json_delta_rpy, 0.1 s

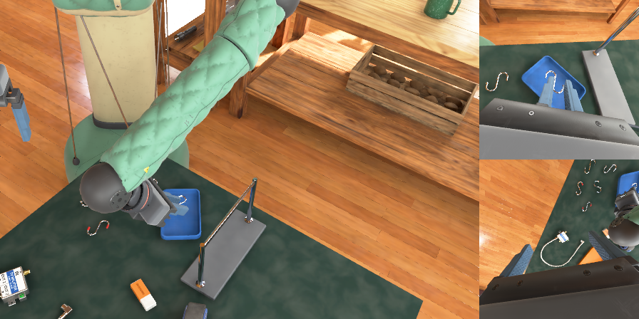R 882 -105 291, 0 0 -100, 0 100 0, 110. L 859 201 50, -34 60 -72, 86 50 0, 20. Camera 1473 191 843, -68 14 -72, 12 99 9

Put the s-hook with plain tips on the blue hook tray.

{"right": {"position": {"x": 0.0, "y": 0.2, "z": 0.0}}, "left": {"position": {"x": 0.0, "y": 0.0, "z": -1.7}, "grip": 0.13}}
